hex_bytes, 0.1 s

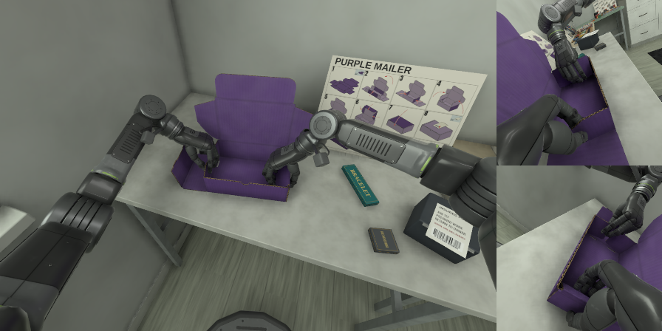R 98 514 388, 8 99 -12, -98 10 17, 36, tips 15 20 125, 21 69 126, 4 73 126, -13 74 121, -27 68 109. L -129 498 437, 15 97 -20, -99 14 -6, 0, tips 16 -43 124, 25 -54 127, 7 -54 124, -10 -43 55, -22 -42 51. Base. Head 3 44. Camera 544, 0 75 67, 100 0 0

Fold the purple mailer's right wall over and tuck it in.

7F47FF82F77D8007FAA48800800800800800800800800800800800800800800800800800800800800800FFF800800800800800800800800800800800800800800800800800800800800
